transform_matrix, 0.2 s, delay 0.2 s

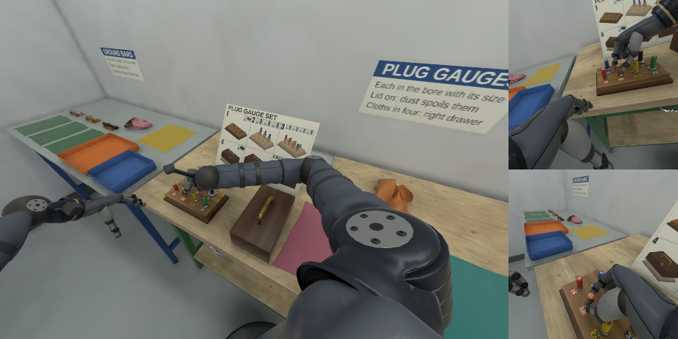R 613 -143 965, 31 45 -84, 85 -52 4, 3, tips 16 35 125, 16 60 126, 7 45 63, -10 43 56, -22 42 51. L 637 48 944, -24 -23 -94, -62 78 -3, 96, tips 15 12 123, 21 -106 124, 4 -106 125, -13 -107 122, -28 -104 102. Base. Head -41 41. Camera 113 -55 1452, 56 -50 -66, -66 -75 0
right matrix: 0.422 0.851 0.313 0.613 0.726 -0.524 0.446 -0.143 0.544 0.039 -0.838 0.965; gripper: 0.003; thumb: 0.016 0.035 0.125; index: 0.016 0.060 0.126; middle: 0.007 0.045 0.063; ring: -0.010 0.043 0.056; little: -0.022 0.042 0.051
left matrix: -0.743 -0.624 -0.240 0.637 -0.583 0.781 -0.227 0.048 0.329 -0.029 -0.944 0.944; gripper: 0.096; thumb: 0.015 0.012 0.123; index: 0.021 -0.106 0.124; middle: 0.004 -0.106 0.125; ring: -0.013 -0.107 0.122; little: -0.028 -0.104 0.102
base: 0.000 0.000 0.000
head: -0.722 0.723

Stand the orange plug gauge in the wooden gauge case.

right matrix: 0.423 0.851 0.310 0.613 0.727 -0.523 0.445 -0.142 0.541 0.037 -0.840 0.963; gripper: 0.010; thumb: 0.016 0.030 0.125; index: 0.015 0.064 0.126; middle: 0.007 0.045 0.062; ring: -0.010 0.041 0.056; little: -0.021 0.042 0.051
